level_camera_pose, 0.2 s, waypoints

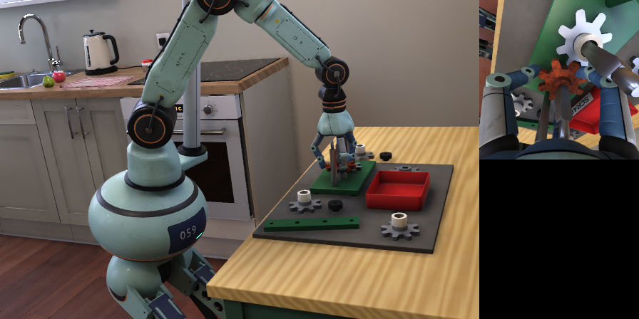R 202 515 1421, 0 100 0, 91 0 -41, 57, tips 0 -41 146, 30 18 146, -30 18 146. Base. Camera 587, -4 31 95, 99 12 0
R550629605500600500591500459057t500500500i500500500m500500500 B500500500

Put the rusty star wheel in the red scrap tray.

R550627605500600500591500459042t500527491i466480481m533481482
